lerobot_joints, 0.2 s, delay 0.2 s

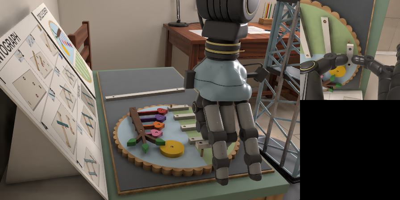R joints -41 75 -3 82 10 21 -53, 612 461 817, 1 3 -100, 9 100 3, 6, tips 0 -16 158, 30 111 168, 0 13 160, -30 110 167. Torso joints 777. Camera 882 869 1123, -29 -86 -42, -95 31 2
{"j1.pos": -41.2, "j2.pos": 75.2, "j3.pos": -2.5, "j4.pos": 82.1, "j5.pos": 9.8, "j6.pos": 21.3, "j7.pos": -53.4, "grip.pos": 4, "thumb_x.pos": 0.0, "thumb_y.pos": -16.4, "thumb_z.pos": 158.3, "index_x.pos": 30.3, "index_y.pos": 110.8, "index_z.pos": 168.0, "middle_x.pos": 0.0, "middle_y.pos": 13.1, "middle_z.pos": 160.1, "ring_x.pos": -30.3, "ring_y.pos": 110.3, "ring_z.pos": 167.0, "t1.pos": 776.6}

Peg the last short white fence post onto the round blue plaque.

{"j1.pos": -40.6, "j2.pos": 75.0, "j3.pos": -1.6, "j4.pos": 83.5, "j5.pos": 9.7, "j6.pos": 19.6, "j7.pos": -54.1, "grip.pos": 0, "thumb_x.pos": 0.0, "thumb_y.pos": -14.8, "thumb_z.pos": 156.7, "index_x.pos": 30.3, "index_y.pos": 110.7, "index_z.pos": 168.1, "middle_x.pos": 0.0, "middle_y.pos": 9.7, "middle_z.pos": 159.2, "ring_x.pos": -30.3, "ring_y.pos": 110.3, "ring_z.pos": 166.9, "t1.pos": 776.6}
